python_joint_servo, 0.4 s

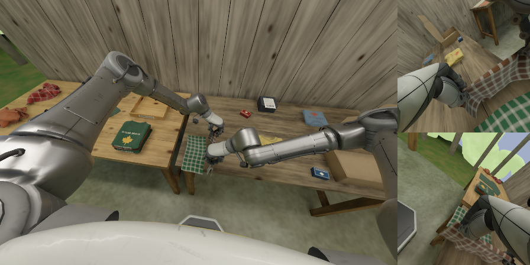R joints 69 48 -104 127 41 -29 23, 426 -14 127, 0 1 -100, 0 100 1, 0, tips 18 48 132, 18 63 135, 6 59 134, -11 56 131. L joints 86 30 -124 74 -9 25 88, 618 -8 109, -2 2 -100, 0 100 2, 0, tips 18 -47 133, 24 -62 135, 6 -61 135, -11 -56 131. Torso joints 840. Base. Head 9 52. Camera 132 12 732, 61 9 -79, 15 -99 0
right.servo_j([1.212, 0.843, -1.818, 2.225, 0.723, -0.504, 0.404])
right.gripper.move(0.000)
right.move_thumb(0.018, 0.048, 0.132)
right.move_index(0.018, 0.063, 0.135)
right.move_middle(0.006, 0.059, 0.134)
right.move_ring(-0.011, 0.056, 0.131)
left.servo_j([1.500, 0.530, -2.165, 1.299, -0.150, 0.431, 1.528])
left.gripper.move(0.000)
left.move_thumb(0.018, -0.047, 0.133)
left.move_index(0.024, -0.062, 0.135)
left.move_middle(0.006, -0.061, 0.135)
left.move_ring(-0.011, -0.056, 0.131)
torso.move(0.840)
base.move(0.000, 0.000, 0.000)
head.move(0.150, 0.900)

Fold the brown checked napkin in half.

right.servo_j([1.135, 0.950, -1.842, 2.205, 0.692, -0.346, 0.302])
right.move_thumb(0.022, 0.079, 0.114)
right.move_index(0.022, 0.039, 0.125)
right.move_middle(0.006, 0.050, 0.130)
right.move_ring(-0.011, 0.057, 0.131)
left.servo_j([1.569, 0.370, -2.280, 1.209, -0.133, 0.422, 1.650])
left.move_thumb(0.019, -0.063, 0.126)
left.move_index(0.023, -0.050, 0.131)
left.move_middle(0.006, -0.055, 0.132)
